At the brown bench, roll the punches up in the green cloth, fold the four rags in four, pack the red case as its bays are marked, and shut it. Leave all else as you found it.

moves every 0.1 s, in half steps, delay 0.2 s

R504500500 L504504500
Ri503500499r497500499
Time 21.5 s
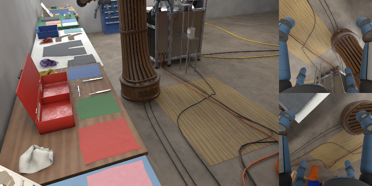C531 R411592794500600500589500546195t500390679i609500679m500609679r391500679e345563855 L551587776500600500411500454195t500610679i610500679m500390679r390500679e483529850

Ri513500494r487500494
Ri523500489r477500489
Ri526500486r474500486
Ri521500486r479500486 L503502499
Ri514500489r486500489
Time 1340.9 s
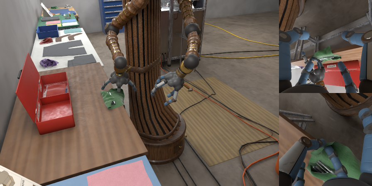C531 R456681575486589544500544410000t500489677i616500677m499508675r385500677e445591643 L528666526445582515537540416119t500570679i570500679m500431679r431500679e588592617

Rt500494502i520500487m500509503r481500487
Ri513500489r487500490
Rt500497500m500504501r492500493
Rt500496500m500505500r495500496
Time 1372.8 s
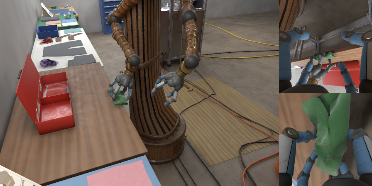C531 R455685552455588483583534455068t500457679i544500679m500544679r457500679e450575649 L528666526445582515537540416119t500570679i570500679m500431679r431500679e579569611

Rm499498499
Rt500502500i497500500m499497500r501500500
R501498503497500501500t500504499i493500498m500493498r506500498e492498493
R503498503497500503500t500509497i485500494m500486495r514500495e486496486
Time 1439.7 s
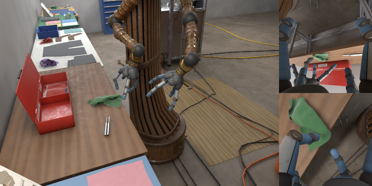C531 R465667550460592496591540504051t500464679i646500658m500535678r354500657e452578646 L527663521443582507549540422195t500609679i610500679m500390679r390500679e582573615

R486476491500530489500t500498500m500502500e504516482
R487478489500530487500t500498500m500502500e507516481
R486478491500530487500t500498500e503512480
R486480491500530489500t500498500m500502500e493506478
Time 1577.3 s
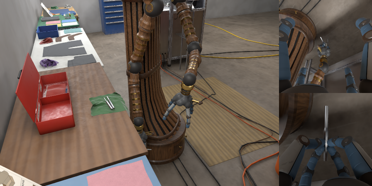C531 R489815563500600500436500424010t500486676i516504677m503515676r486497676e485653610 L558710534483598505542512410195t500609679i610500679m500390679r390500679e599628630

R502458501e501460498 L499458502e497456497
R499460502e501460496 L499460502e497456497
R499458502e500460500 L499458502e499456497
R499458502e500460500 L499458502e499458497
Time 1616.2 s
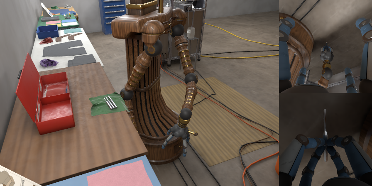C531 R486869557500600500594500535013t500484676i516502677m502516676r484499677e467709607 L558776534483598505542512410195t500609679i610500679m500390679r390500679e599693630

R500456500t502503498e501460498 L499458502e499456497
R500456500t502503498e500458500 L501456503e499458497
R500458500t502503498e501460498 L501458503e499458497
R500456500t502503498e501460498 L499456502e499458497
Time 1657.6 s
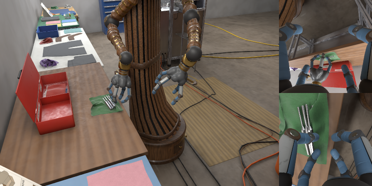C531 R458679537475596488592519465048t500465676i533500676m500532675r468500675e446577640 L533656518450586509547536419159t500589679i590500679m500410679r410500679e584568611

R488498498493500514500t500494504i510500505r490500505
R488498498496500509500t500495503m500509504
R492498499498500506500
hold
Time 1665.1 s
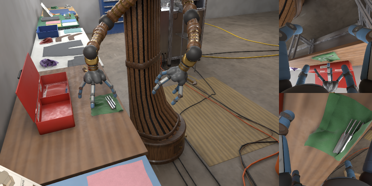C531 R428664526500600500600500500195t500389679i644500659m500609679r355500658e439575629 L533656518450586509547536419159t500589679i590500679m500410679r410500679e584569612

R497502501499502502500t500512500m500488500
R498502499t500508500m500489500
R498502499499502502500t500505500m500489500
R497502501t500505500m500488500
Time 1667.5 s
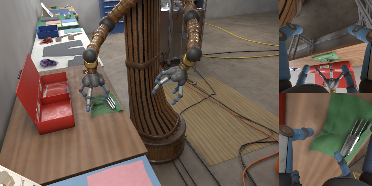C531 R425668524496600500599504490084t500446678i645500659m500549678r355500659e440578626 L533656518450586509547536419159t500589679i590500679m500410679r410500679e584569612

R497502501499502502500t500499500i504500496m500501500r500500499
R497502501t500503499i505500496m500496499r499500499
R497502501502502501500t500501501i508500493m500502501r495500496
R497502501502504501500i505500496m500502501
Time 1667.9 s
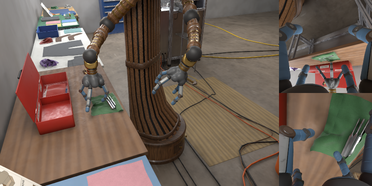C531 R424669524495600500599505489083t500447678i640500663m500549678r359500662e440578626 L533656518450586509547536419159t500589679i590500679m500410679r410500679e584569612

R498500499t500501501i503500497r496500496
hold
hold
hold
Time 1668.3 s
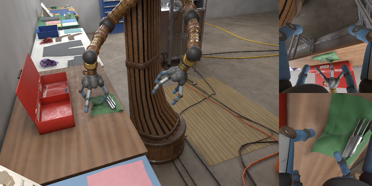C531 R424669523495600501599506487082t500449679i645500658m500551679r355500659e440579625 L533656518450586509547536419159t500589679i590500679m500410679r410500679e584569612

R499500502499502502500m500499500
R497502501t500502500
Rt500501500
R497500501499502502500t500501500
R498502499m500499500
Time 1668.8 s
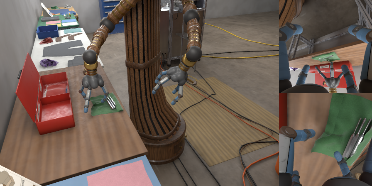C531 R423670523494600501599506486081t500450679i646500657m500550679r354500658e440579624 L533656518450586509547536419159t500589679i590500679m500410679r410500679e584569612

R498502499500502500500t500502500m500498500
R497502501500504500500t500504499i498500502m500495499r501500501
R497502501t500502500i500500501m500498500r499500500
R497502501499502502500
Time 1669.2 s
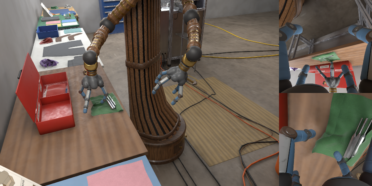C531 R423670523493600501599507485078t500451679i646500657m500549679r354500658e441579624 L533655518450586509547536419159t500589679i590500679m500410679r410500679e584569612

R497502501499502502500
R497502501m500499500
R498502499500502500500t500501500i501500499
R498502499499502502500t500504499i500500499m500496499r500500499
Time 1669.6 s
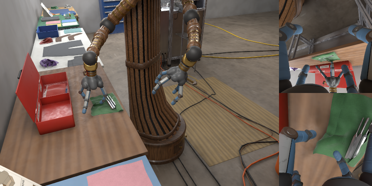C531 R422671523492600501598508483074t500453679i645500659m500547679r355500658e441580624 L533656518450586509547536419159t500589679i590500679m500410679r410500679e584569612

R497500501499502502500t500502500i502500498m500498500r499500499
R497500501500504500500t500503499i502500498m500497499
R497502501t500502500m500499501
R497506501m500498500
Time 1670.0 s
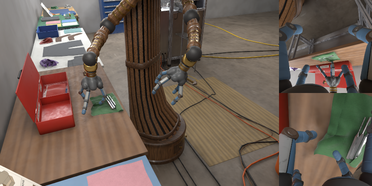C531 R422672522492600501598508481069t500456679i642500661m500544678r358500661e441580623 L533656518450586509547536419159t500589679i590500679m500410679r410500679e584569612

R497510501499500502500t500506498i501500499m500492498r500500499
R499512502t500502500i503500497m500497500r497500497
R499510504t500504499i502500498m500495499r498500498
R497510503t500499501i504500496m500501501r495500495
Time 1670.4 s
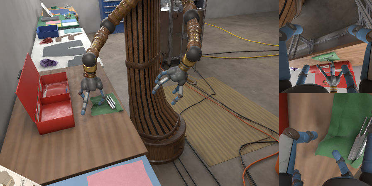C531 R421673522492600501598508480063t500459678i642500661m500541678r357500661e441581622 L533656518450586509547536419159t500589679i590500679m500410679r410500679e584569612

R497510501t500503501m500497501
R500510500500500500500
R499512502t500504501m500496501
R499512502t500501500m500498500
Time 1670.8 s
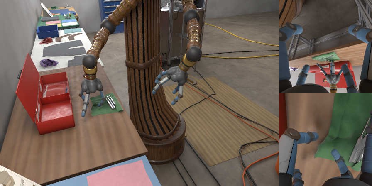C531 R421676522491600501598509480058t500461678i641500662m500539678r359500662e442581622 L533655518450586509547536419159t500589679i590500679m500410679r410500679e584569612

R499510502t500506498i503500497m500491497r497500497e508508490
R499510502t500503500i505500495m500497500r495500495
R499510502t500503499i505500495m500496499
R499506502t500509496i503500498m500487494r497500497
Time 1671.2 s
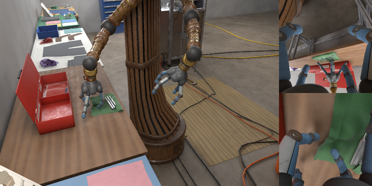C531 R420679522491600502598509480049t500466679i640500662m500534678r360500663e443582621 L533656518450586509547536419159t500589679i590500679m500410679r410500679e584568612

Rt500501500i506500495m500498500r494500495
Rt500505498i503500497m500492497r496500497
Rt500496503i504500497m500507504r493500494
Rt500500501i501500499m500500501r497500497
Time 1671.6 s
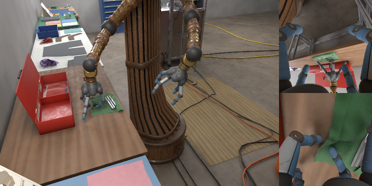C531 R420681522491600502598509480032t500473676i642500661m500524675r361500663e443583620 L533656518450586509547536419159t500589679i590500679m500410679r410500679e584568611

R499500504500500496500t500497502i502500498m500504503r498500498
R498502506498500493500t500502499m500498499
Rt500508497i499500501m500488495r504500504
Rt500501500i503500497m500499500r499500499
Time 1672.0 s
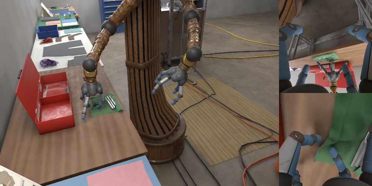C531 R420681522492600501598508480037t500471678i644500659m500527678r355500659e443583620 L533656518450586509547536419159t500589679i590500679m500410679r410500679e584568611

Rt500504499i501500499m500494498r503500502
Rt500497502i503500497m500507503r497500498
Rt500499502m500503503
Rt500501502i504500496m500501503
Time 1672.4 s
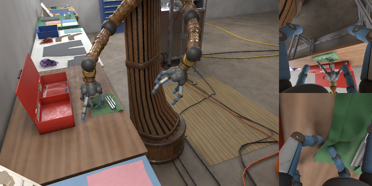C531 R420681522494600501598506480028t500475677i643500661m500522676r356500660e443583621 L533656518450586509547536419159t500589679i590500679m500410679r410500679e584568611

Rt500504501
Rt500505500m500495500
Rt500506500m500494500
Rt500505500m500494500
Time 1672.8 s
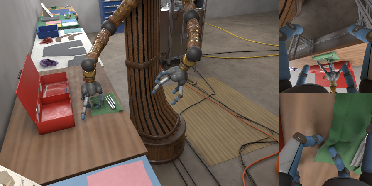C531 R420681522494600501598506480029t500476679i642500661m500524679r354500658e443583621 L533656518450586509547536419159t500589679i590500679m500410679r410500679e584568611

Rt500505500m500494500
Rt500506500m500494500
Rt500506500m500494500
Rt500506499m500494499
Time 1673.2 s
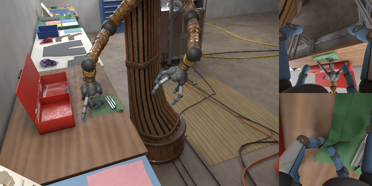C531 R420681522494600501598506480016t500482679i641500662m500518679r354500658e443583621 L533656518450586509547536419159t500589679i590500679m500410679r410500679e584568611

Rt500506499m500493499
Rt500505500m500494500
Rt500504500m500494501
Rt500506499m500492500
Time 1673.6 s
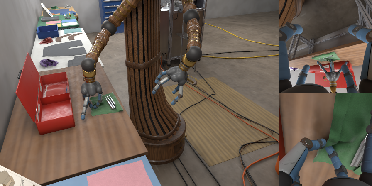C531 R420681522494600501598506480001t500490679i641500662m500511679r354500658e443583621 L533656518450586509547536419159t500589679i590500679m500410679r410500679e584568611

Rt500507499
Rt500512493i503500498m500483491r503500503
Rt500521487i499500501m500471484r507500506
Rt500527482i495500504m500462476r508500506
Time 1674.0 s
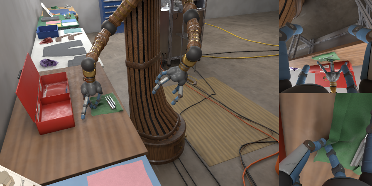C531 R420681522494600501598506480000t500489682i641500662m500508682r354500658e443583621 L533656518450586509547536419159t500589679i590500679m500410679r410500679e584568611

R502496505499498502500i491500507r508500506
R504488506501496503500i491500506r508500506
R504484508500496504500i492500506r508500505
R504482506500494504500i492500505r508500505
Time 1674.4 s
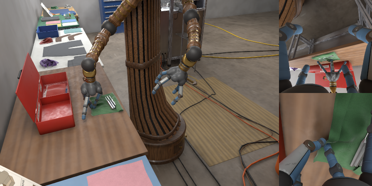C531 R420681522494600501598506480000t500488682i638500665m500504681r363500664e443583621 L533656518450586509547536419159t500589679i590500679m500410679r410500679e584568611

R506480507500490504500i492500505r508500505
R510478508500488504500i496500502r508500505
R509476510500486504500i496500502r509500505
R509476510500484504500i496500502r508500504
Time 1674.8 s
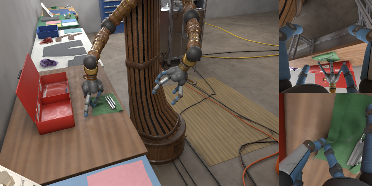C531 R421677523490600501598510486000t500488682i627500672m500504681r372500671e442581623 L533656518450586509547536419159t500589679i590500679m500410679r410500679e584568611

R509476510500484504500i495500502r506500503
R509478510501486503500i496500502r505500502
R506486507i496500502r503500501
R503496503500498500500i495500502
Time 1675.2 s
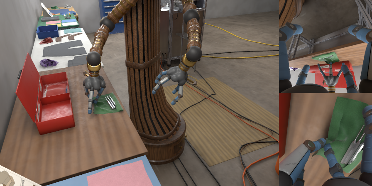C531 R423672525487599500599513497000t500489682i622500674m500504681r382500676e440577627 L533656518450586509547536419159t500589679i590500679m500410679r410500679e584568611

Ri497500501
R499498502i497500501
hold
hold
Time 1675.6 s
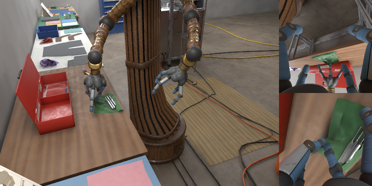C531 R424671526486599500599514500000t500489682i616500677m500504681r385500677e439576627 L533656518450586509547536419159t500589679i590500679m500410679r410500679e584568611

hold
R506490507499494502500
R515482510499490504500
R517476511500488504500e504502512
R518476509501488503500e511510511
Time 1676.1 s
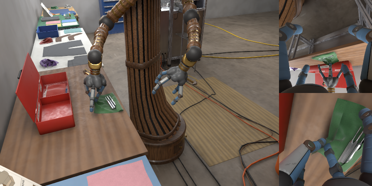C531 R424670526486599499599514502000t500489682i615500677m500504681r385500677e439576628 L533656518450586509547536419159t500589679i590500679m500410679r410500679e584568611

R518478509499488502500e513510511
R518480509499488502500e511506511
R520482510500488504500e507500511
R521484512500488506500
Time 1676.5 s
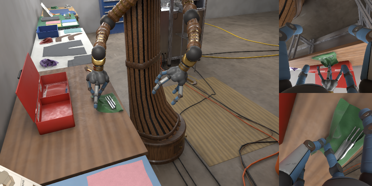C531 R428665528483599498598517511000t500489682i615500677m500505681r385500677e441576632 L533655518450586509547536419159t500589679i590500679m500410679r410500679e584569611

R525484514498488506500
R527484514498488506500e515508518
R527484514500488506500e530522518
R527486514500488506500e522514515
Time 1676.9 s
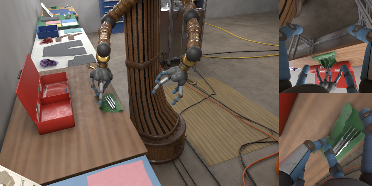C531 R433661529480598495596521520000t500489682i615500677m500505681r385500677e442575636 L533656518450586509547536419159t500589679i590500679m500410679r410500679e584568611

R527490514496488509500e509500516
R529496515496490511500e506496517
R529498515495492513500
R530498518494492515500
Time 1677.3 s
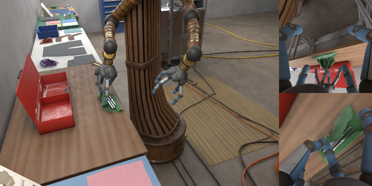C531 R438659532475596492592527528000t500489682i615500677m500505681r385500677e446577641 L533656518450586509547536419159t500589679i590500679m500410679r410500679e584568611

R530498518494490515500
R529498515495492513500
R517498511497496507500
R505498504499498502500
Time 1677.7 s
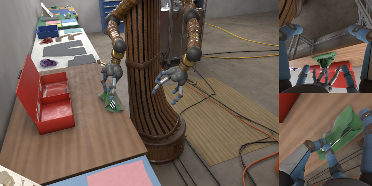C531 R445658535465593486587538533000t500489682i615500677m501505682r385500677e448575646 L533656518450586509547536419159t500589679i590500679m500410679r410500679e584568611

R499500502
hold
hold
hold
